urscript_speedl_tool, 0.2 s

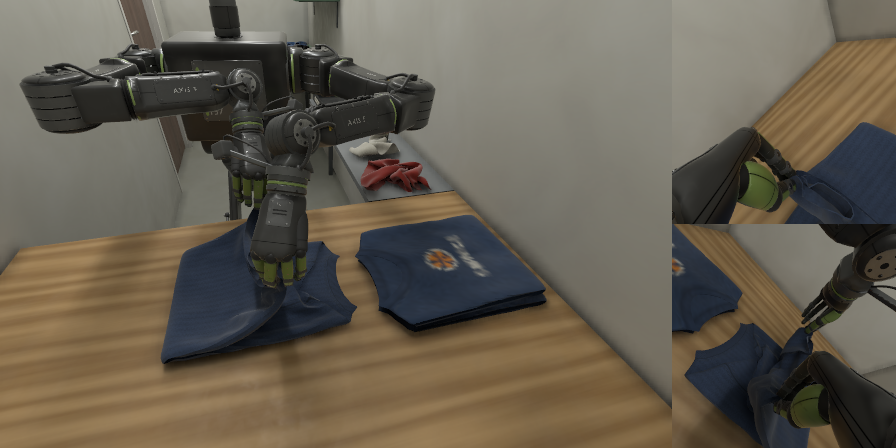R -150 385 563, -9 100 -3, 32 0 -95, 0, tips 13 40 125, 16 56 125, 3 53 126, -13 48 122, -28 49 109. L -98 386 349, -8 100 1, 6 0 100, 0, tips 15 -35 124, 21 -49 125, 7 -47 126, -13 -47 122, -28 -49 109. Base. Camera 547, 1 62 78, 100 -2 0

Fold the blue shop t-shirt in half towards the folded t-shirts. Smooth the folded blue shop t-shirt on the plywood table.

speedl(in_tool([0.043, 0.007, 0.043, -0.02, -0.06, -0.04]), a=5) # right
rq_move(255) # right
set_thumb([0.000, 0.000, 0.000]) # right
set_index([0.000, 0.000, 0.000]) # right
set_middle([0.000, 0.000, 0.000]) # right
set_ring([0.000, 0.000, 0.000]) # right
set_little([0.000, 0.000, 0.000]) # right
speedl(in_tool([-0.046, 0.013, 0.048, 0.00, 0.05, -0.06]), a=5) # left
rq_move(255) # left
set_thumb([0.000, 0.000, 0.000]) # left
set_index([0.000, 0.000, 0.000]) # left
set_middle([0.000, 0.000, 0.000]) # left
set_ring([0.000, 0.000, 0.000]) # left
set_little([0.000, 0.000, 0.000]) # left
set_base([0.000, 0.000, 0.00])
